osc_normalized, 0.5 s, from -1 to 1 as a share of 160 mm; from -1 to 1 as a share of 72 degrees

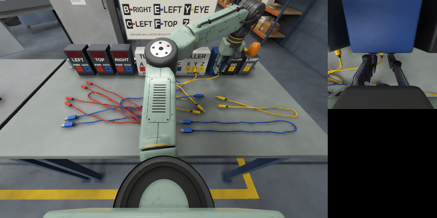R 789 -296 69, 14 0 -99, 0 -100 0, 28. Base. Head 0 52. Camera 232 0 427, 62 0 -78, 0 -100 0

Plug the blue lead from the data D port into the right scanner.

[-0.303, 0.224, 0.251, -0.002, 0.003, -0.390, 0.54, 0.000, 0.000, 0.000, 0.000, 0.000]
